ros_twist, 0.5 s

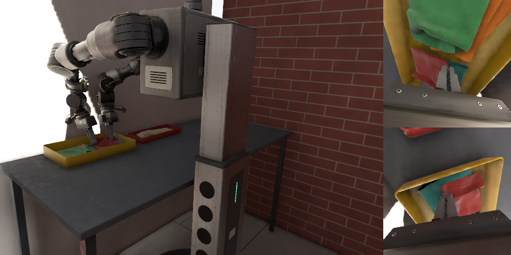R 541 -3 46, -25 10 -96, -96 7 25, 3. L 547 92 45, -27 -19 -94, 96 -7 -26, 5. Base. Camera -551 813 448, 57 -79 -25, -80 -59 4

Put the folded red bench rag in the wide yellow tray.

right_twist: {linear: {x: 0.003, y: 0.000, z: -0.002}, angular: {x: 0.00, y: 0.00, z: 0.02}}
right_gripper: {position: 0.018}
left_twist: {linear: {x: 0.002, y: -0.001, z: -0.001}, angular: {x: 0.00, y: 0.00, z: 0.00}}
left_gripper: {position: 0.013}
cmd_vel: {linear: {x: 0.000, y: 0.000}, angular: {z: 0.000}}
